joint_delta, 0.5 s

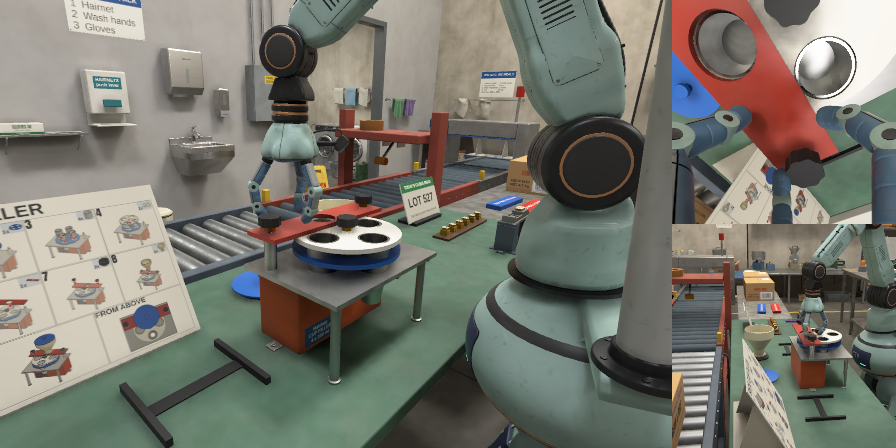R joints -10 12 115 -1 47 -91, 411 74 246, 0 0 -100, -21 98 0, 66, tips 0 -39 147, 33 19 146, -42 21 147. Torso joints 311. Base. Camera 59 625 426, 41 -86 -30, -90 -44 2

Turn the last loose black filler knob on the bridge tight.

R476470549494485529490t500500500i500500500m514494498 B500500500
